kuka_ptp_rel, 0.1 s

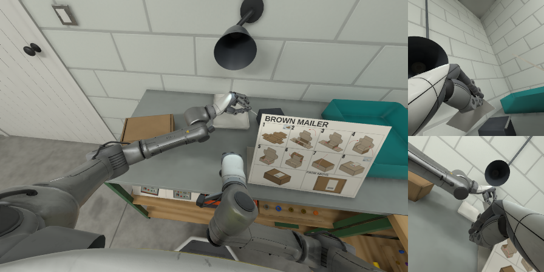R joints 17 20 -75 133 -42 -101 67, 420 -29 914, 43 1 -90, 90 1 43, 0, tips 18 44 134, 25 55 135, 6 53 135, -11 45 65. L joints 40 26 -56 90 36 9 27, 682 -98 976, 28 -85 -45, -43 31 -85, 0, tips 17 -43 134, 25 -55 136, 7 -56 135, -11 -46 60. Torso joints 749. Base. Head 8 51. Camera 130 11 1442, 62 9 -78, 14 -99 0

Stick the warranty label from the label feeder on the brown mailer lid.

R: PTP_REL {A1 0.14, A2 -0.14, A3 0.08, A4 0.24, A5 0.08, A6 -0.31, A7 -0.27}
L: PTP_REL {A1 -1.19, A2 3.06, A3 0.46, A4 2.86, A5 1.12, A6 0.49, A7 0.73}
SET_torso({t1 -2.0})
